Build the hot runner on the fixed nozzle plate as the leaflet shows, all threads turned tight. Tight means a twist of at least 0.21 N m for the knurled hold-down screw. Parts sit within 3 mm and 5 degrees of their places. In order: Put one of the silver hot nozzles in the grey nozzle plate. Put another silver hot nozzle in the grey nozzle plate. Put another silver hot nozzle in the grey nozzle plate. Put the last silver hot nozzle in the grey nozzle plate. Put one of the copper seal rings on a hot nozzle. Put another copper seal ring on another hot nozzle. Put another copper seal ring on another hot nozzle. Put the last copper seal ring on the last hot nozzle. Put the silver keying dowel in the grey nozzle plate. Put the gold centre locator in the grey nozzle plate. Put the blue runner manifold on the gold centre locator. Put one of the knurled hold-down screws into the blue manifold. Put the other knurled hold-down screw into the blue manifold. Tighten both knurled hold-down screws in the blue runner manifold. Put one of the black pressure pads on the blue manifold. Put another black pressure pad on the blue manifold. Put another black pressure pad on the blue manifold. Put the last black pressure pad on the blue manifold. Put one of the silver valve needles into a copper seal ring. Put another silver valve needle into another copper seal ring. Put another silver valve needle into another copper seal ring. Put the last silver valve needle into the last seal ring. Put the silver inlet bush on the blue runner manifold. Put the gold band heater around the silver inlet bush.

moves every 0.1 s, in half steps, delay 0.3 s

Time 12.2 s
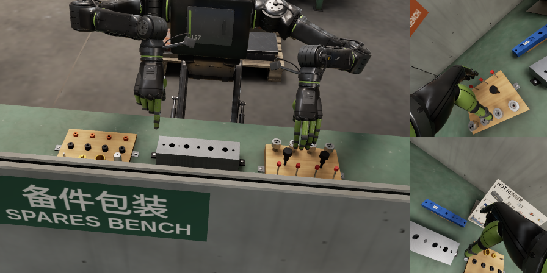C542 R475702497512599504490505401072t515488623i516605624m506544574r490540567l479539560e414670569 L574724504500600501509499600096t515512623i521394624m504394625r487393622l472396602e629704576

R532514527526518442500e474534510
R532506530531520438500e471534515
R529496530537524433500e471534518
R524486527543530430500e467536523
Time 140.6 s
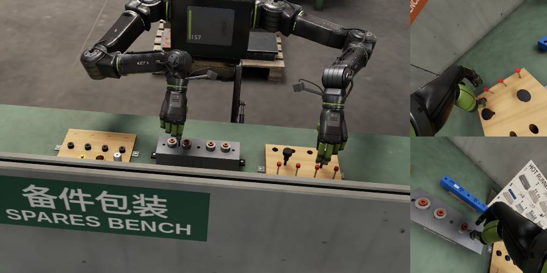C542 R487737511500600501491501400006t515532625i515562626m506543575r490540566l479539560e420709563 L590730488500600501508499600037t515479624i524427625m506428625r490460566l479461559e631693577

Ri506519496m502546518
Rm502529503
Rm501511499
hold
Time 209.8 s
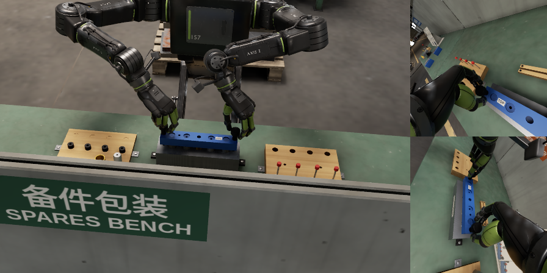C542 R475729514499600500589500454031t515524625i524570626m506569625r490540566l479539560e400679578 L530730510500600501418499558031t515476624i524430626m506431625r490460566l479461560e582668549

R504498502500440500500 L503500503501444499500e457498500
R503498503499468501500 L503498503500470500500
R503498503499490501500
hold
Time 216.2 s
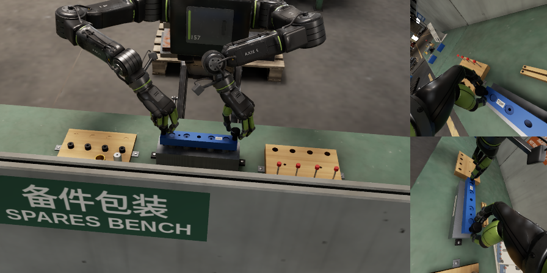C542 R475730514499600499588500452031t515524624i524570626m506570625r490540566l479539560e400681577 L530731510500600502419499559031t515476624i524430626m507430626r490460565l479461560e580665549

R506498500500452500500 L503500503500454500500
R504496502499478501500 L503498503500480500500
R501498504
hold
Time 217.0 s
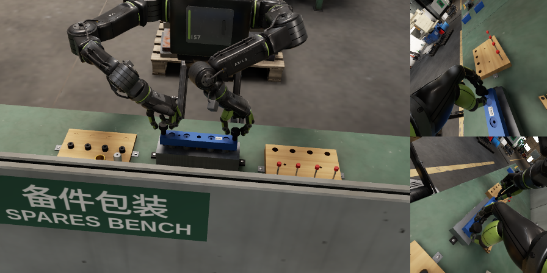C542 R475730514500600499597500523031t515524624i524570626m506570625r490540566l479539560e411689567 L529730510501600501400501491031t515476624i524430626m507430626r490460566l479461560e565665548

R500498503500508500500i500494500m500495500 L500498503499508501500i500506500e500494503
R500498503500514500500t500504500i500499500m500499500 L503498503500514500500t499500500i500502500m500501500e501490504
R500498503500530500500t501506499i499495499m500497499 L501498501500532500500t501486496i499507498m499507497r500500499l500500499
R501498501500550500500t502519494i498489496m500490496r500500498l500500498 L501498501500552500500t502473490i498513495m499513494r500500497l500500497
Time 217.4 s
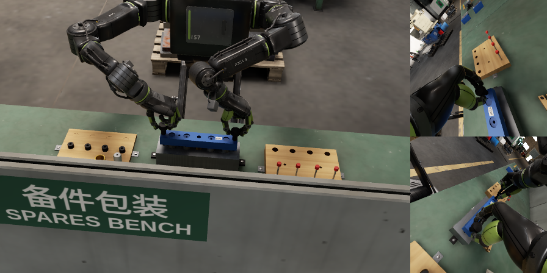C542 R475730514500600499598500521025t515527624i524567626m506567625r490540566l479539560e411689567 L529731510500600501400500492025t516473624i524434626m507434626r490460566l479461560e565665548

R501498501500574500500t504529488i497483494m500485493r500500497l501500497e457480538 L501498501500572500500t503468487i498516494m499515493l501500497
R500498503499590501500t503526490i498485495m499486494e456460544 L501496501500588500500t502472489i498514495m500513494r500500497
R500498503499590501500t503524492m499488495r500500497l501501497 L503496500500590500500r500500497l501499498
R501498501499582499500t503523492i498486496r500500497e483456526 L503496500500582500500t501474491m500513495l500500498
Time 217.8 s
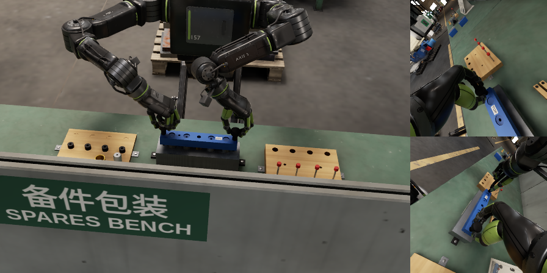C542 R475730514500600500600500498022t515529624i524565626m506566625r490540566l478539559e406689571 L529731510500600501401500516020t516471624i524436625m506436625r490460565l478461559e568662549

R501498501499578499500t503521493i497487496l500500498 L503496500500576500500t501477492i498512497m500511496r500500497l500500498
R501498501500578500500t503519493i497488496m500490496r500500497l500500498 L503496500500576503500t500478493i498511497r500500497l500500498e568498520
R501498501500578500500t503518494i498489496l500500498e519458494 L503496500500576503500t500480493i498510497m500509496l500499498
R501498501500582500500t503517494m500491496r500501497l500501498 L504496499500580500500t500482494i498509497m499508497r500499497l500499498
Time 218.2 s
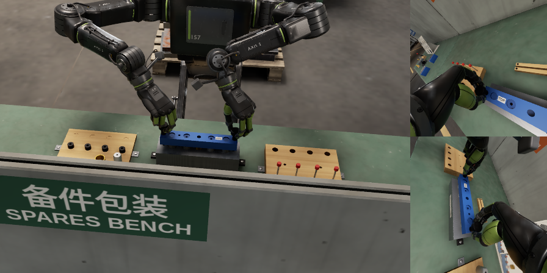C542 R475730514500600499574500433020t514530624i525565626m506565625r490540561l479540555e399680578 L530731510501600501436500577019t516471624i524436625m506437625r490460561l479460555e581659552

R501498501500588500500l500501498 L504496499500588500500t499484495i498508497m499507497l500499498
R501498501500592500500t503519493i498488496m500490496r500501498l500501498e556472461 L504496499499590501500t499485496i499507498m500506498l500499498e577526530
R501498501500590500500t502522492i497487496m500489496 L503496500500586503500r499499499
R501496501500586500500t503524492i497486496r499501499l500501499 L503496500501584501500t499483495i499508498
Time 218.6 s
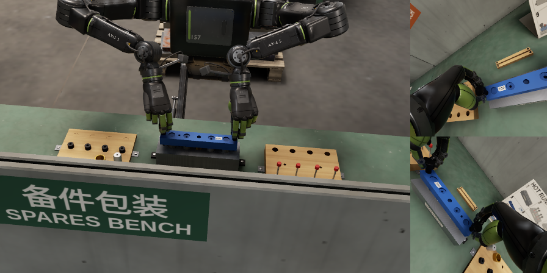C542 R475730514500600499530500405020t515530624i524565625m506565625r490540559l479540553e402671578 L530731510501600501483499599020t516471624i524436625m506437625r490460558l479459553e596660556

R501496501500580500500e566484463 L503498500500578500500m500507497r499498499
R501496501499574501500t502518494i498489497m500492497r499501499 L503498500499572501500t498485495
R501496501499574501500t502520494m500491497r500501499 L501498499500572503500
R501496501500576500500t502515496i499491498m500494498e563502471 L501498499501574501500e508568485
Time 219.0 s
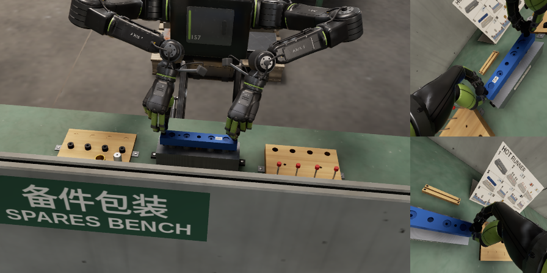C542 R475730514500600500458500409020t515529624i524564625m506564625r490542557l478542551e415667569 L530731510501600501555498584020t517471624i524436626m507436625r490459557l478458551e610666562

R501498501500578500500i499491497m500493497e564496476 L500498500503578500500e494588476
R501498501500582500500e571490480 L500498500503582500500t498483495i498509497e477590467
R501498501500592500500t502514496i498492497m500493497r500501500e573498480 L500500500503592500500m499508497
R501496501500592500500t503516495i498491497e567500486 L500500500501594501500t498483495i498510497
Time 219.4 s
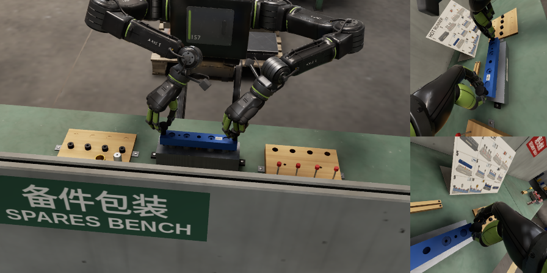C542 R475730514500600499415499447021t515529624i524564626m506565625r490542556l478542551e429666563 L530731510501600500591499542020t517471624i524436626m507436625r490457556l478458551e614676561

R501496501499574499500t503519494i498489497m499491496 L499498501501576501500
R501496501499550499500t503522492i498487496m499489495e533500495 L499498501503552500500t497483494m500509496
R500496503500524500500t503522492
L500498503501506499500
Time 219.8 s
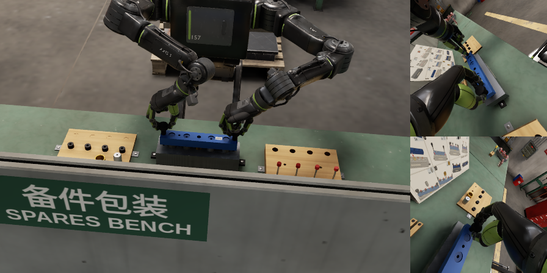C542 R475730514499600499401499510021t515529624i524565625m507565625r490543556l478542551e443665559 L530731510500600500597500477020t517470624i524435626m506436625r490457556l478458551e606689554

Rt503520493m500490496 L500498503t497482494i498511496
hold
R500496503500498500500t502512497i499492498m500494498 L499498501503498500500t498489497i499507498m500506498
R501496501500492500500t500502500i500499500m500499500 L499498501503492500500t500498500i500501500m500501500
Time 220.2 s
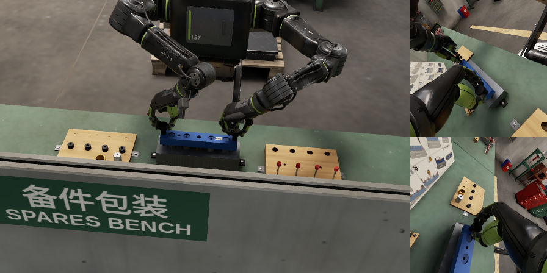C542 R475730514499600499403499526020t515530624i524565626m506565625r490543556l478542551e448665558 L530731510500600500592500461020t516470624i524435626m506436625r490457556l478458551e601690551

R501496501500478500500t500498500i500502500m500502500 L499498501501478499500t500502500i500498500m500498500
R500496503499458499500t499496500i500504500m500504500 L501498501500458500500t500503500i500496500m500496500
R499498501499438499500 L501498501500438500500t500504500i500496500m500496500
R499498501500420500500 L500498503501418499500t500503500
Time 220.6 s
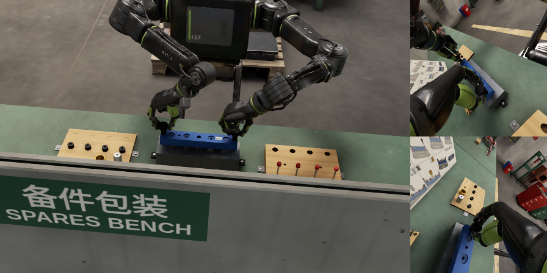C542 R476730514499600500402499521022t516529624i525566626m506566626r490543556l478542551e448664558 L530731510500600501594500465022t516471624i524434626m506435626r490457556l478458551e601690551

R497498503501410501500t500498500r500499502l500499501e449476524 L498498504501408501500e546466534
R496498504500412500500i499501500r500498503l501498502 L498496504500412503500
R496498504500418500500r500499503l500499502 L498496504500418500500r500501502l500501501
R497498503500422500500r500498506l501499505e437496526 L497498503500420500500t499501500i499500500r500501504
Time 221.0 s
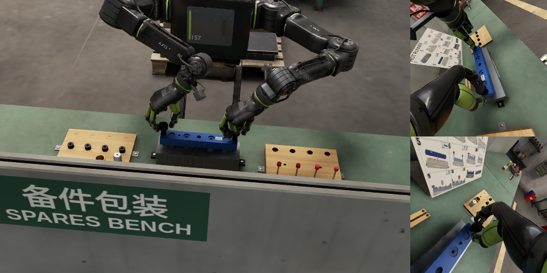C542 R476730513500600499404499470029t515526624i525570626m506569625r490543556l478542551e440661561 L530731509501600501599499516029t516475624i524430626m506431626r490457556l478458551e610689557

R499498501501422499500r500499505l500500504 L497498503500420500500l501502505e494460502
R499500501501420499500m500501500r500500504l500499503 L498496504500420500500r500501506l501501503
R497500503500416500500i500499500r500500502l500500502e428516537 L497496503500414500500l501502504e464466481
R497498503500410500500r500500502 L499498501500408500500r500501505l501501503
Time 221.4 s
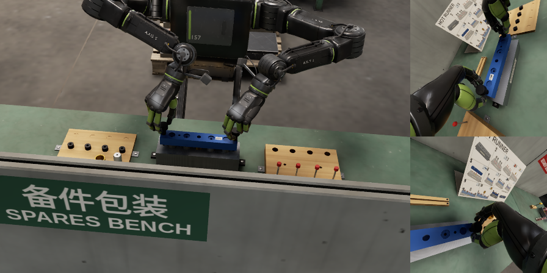C542 R475730514499600499440499420030t515525624i524570626m506569625r490541561l478540555e427658567 L530731510500600501570499571030t516475624i524430626m506431626r490459559l478459552e615681561

R497498503500410500500l501500502e432526538 L499498501500410500500r500500502
R497500503501414499500r500500502e448518535 L499498501501414499500r500500502l500500502
R497500500500420497500 L499498501500418497500
R497498500500426497500l500499501 L500498503500422497500l500500501e427484471
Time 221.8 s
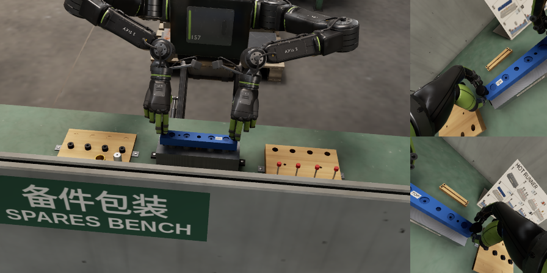C542 R475730514499600499502499400030t515525624i524570626m506570625r490541565l478540558e412661574 L530731510500600501513499599031t515476624i523430626m506431626r490460564l479462557e608673558

R499498501500430500500 L498498504501428499500l500499501
R501498501500430500500e483556493 L500498503501428499500
R501498501500428500500e488582484 L500500503501426499500e432492483
R500498500500424500500e500592473 L500500503500426500500e425468494
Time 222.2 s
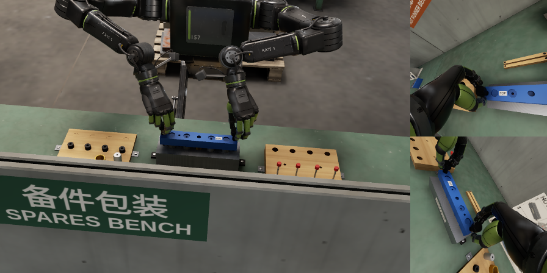C542 R475730514499600499557500418030t515525624i524569626m506570625r490541566l479539559e402666580 L530730510500600500454500589031t515476624i523430626m506431626r490460566l479462559e594670552

R499498501500416500500 L499498501500418500500e419456502
R500500503500408500500 L500496503500408500500e422478499
R503498500500414500500 L500494503500414500500
R504498502500430500500 L503498503500432500500e454506496
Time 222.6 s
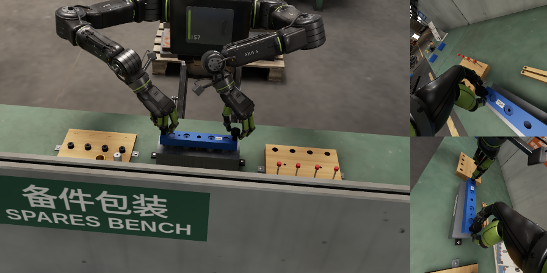C542 R475730514499600499592500461030t515525624i524569626m506570625r490541566l478539560e400681577 L530731510500600501414500551031t515476624i523430626m506431626r490460566l478461559e579666549

R504498502500454500500 L504500502500456500500
R503496503499480501500
Le493498501
hold
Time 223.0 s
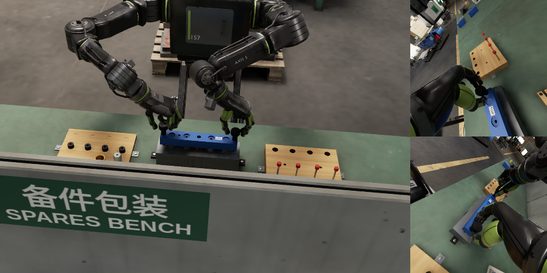C542 R475730514500600500598500518030t515525624i524569626m506570625r490541566l478539560e409688568 L529731510500600501400500495031t515476624i523430626m506431626r490460566l478461559e566664548

L500498503500500500500
hold
hold
Rt500504501i500493500m500495500 L503498500500502500500t500496500i500506500m500506500
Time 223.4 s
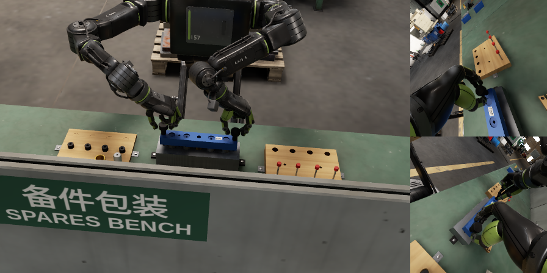C542 R475730514500600499597500523030t515525624i524569626m506570625r490541566l478539560e411688567 L529731510500600501400500491031t515476624i523430626m506431626r490460566l478461559e564663548

R501498501500504500500 L503498500500504500500
R501498501500508500500t500504500m500495500 L501498501500508500500i500506500m500506500
R501500501500514500500t500501499i500497499m500499499 L501498501499514501500t500496500i500504499m500501499
R501500501500530500500t501510497i499493498m500496498r500500498l500500499 L501498501499530501500t500494499i500504499m500504498
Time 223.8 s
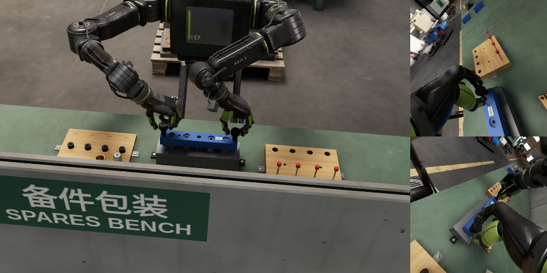C542 R475730514500600499598500522027t515526624i524567626m506568625r490541566l478539560e411688567 L529731510500600501400501492026t515474624i524433626m506433626r490460566l478461559e564663548

R500498503500550500500t502519494i498489496m500492496r500500497l501500497 L501498501500550500500t501481495i499510497m500510496r500500498l501500498
R499498501500574500500t503527490i498486495m500488495 L501496501500574500500t503471488i498515494m500515493r500500497
R501498501500590500500t504528489i497484494m500487495r500500497l501501497e458468543 L501496501500590500500t502473489i498514495m500514494l501500497e553474515
R501496501497590500500r500500497l501501497 L501496501500588500500t502474490r500500497
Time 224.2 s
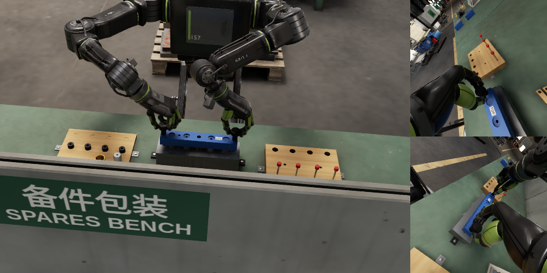C542 R475730514500600500600500504022t514528624i524564626m506565625r490541565l478539559e408688569 L530731510500600501400500509022t516472624i524436626m506436625r490460566l478461559e566662549

R501496501497582500500e484456525 L503496500500582500500t502476491i498513496m499513495r500500497l501500498
R501498501500578500500t505525491m499488496r500500497l500500498 L503496500499578501500t502478493i498512497l500500498
R501498501500578500500t504523492i498486495m499489496l500500498e507458505 L503496500499576501500t501479493i498511497m499511496r500500497l500500498
R501498501500578500500t504521493i498486496m499490496r500500497l500500498e520452496 L503496500500576500500t501481494i498510497m499510496l500500498
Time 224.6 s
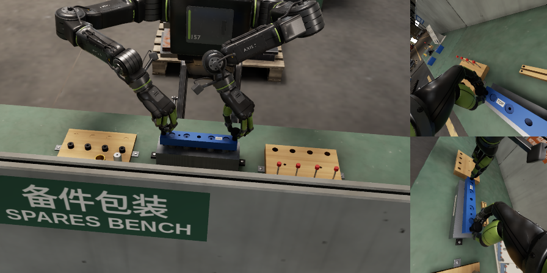C542 R475730514499600499583500444019t514530623i524564625m506565624r490541561l479540555e400682577 L530731510501600501426500567019t516471624i524437625m507437625r490460562l479461556e577658552

R501498501500582500500t504520493i498487496m500491496l500501498 L503496500501580501500t501483495i498508497m500508497r500499497l500499498e574510526
R501498501500590500500t504519494i498488496m500492497r500501498 L503498500501586501500t500485496i498507498m500507498l500499498
R501498501500592500500t503516495i498489496m500493497l500501499 L504498502499590501500t500487496i498506498m500506498r500499498
R501498501500588500500t503517495r499501499l500501499e562476458 L504496502499588501500r500499498l500499498e566528527
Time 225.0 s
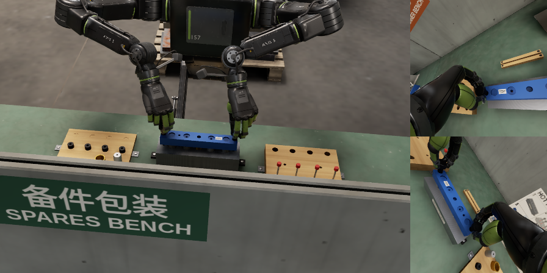C542 R475730514500600500538500408019t514530624i524564626m506564625r490540559l479540553e401672579 L530731510501600501476499597019t516472624i524437625m506437625r490460559l479460554e592658555

R501498501500586500500r499501499 L503498500501584501500
R501498501499580501500t503518495 L503498500501578501500t499486496i499508498m500507497r500499499l500499499
R500498503499574501500t504519494r500501499e566490466 L503498500499572501500t499484495i499509497m500508497r500498499
R500496503500572500500 L503498500500570500500t499483495i499510497
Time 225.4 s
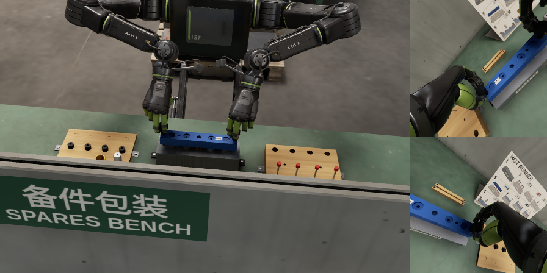C542 R475730514500600500472500404020t515529624i525564625m506564624r490541557l478541551e412667572 L530731510501600501541499591020t517472624i524436626m506437626r490459557l478459551e607663561

R501496501500576500500 L501498499503574500500e511574485
R501498501500578500500t504520493i497488496m500492497r500501499e565500474 L501498499503578500500e499596474
R501498501500582500500t504521493i497487496e571490480 L503498500501582501500e481592469
R501496501500592500500m500491497 L501500501503592500500
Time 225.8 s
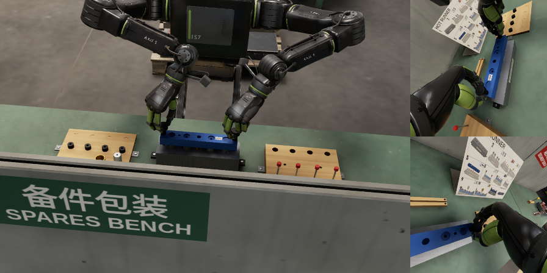C542 R475730514500600500424500434020t515529624i525564625m506564624r490542556l478541551e425664564 L530731510501600500584499555020t517471624i524436625m506437626r490457556l478458551e613670563

R500496503499592501500t504522493e566504484 L501500501503592500500t497485496
R500496503500574500500 L499500501503576500500
R501496501500550500500t503520494e532508493 L500498503503552500500
R500496503500524500500t503518494i498487496m500492497 L500500503503526500500
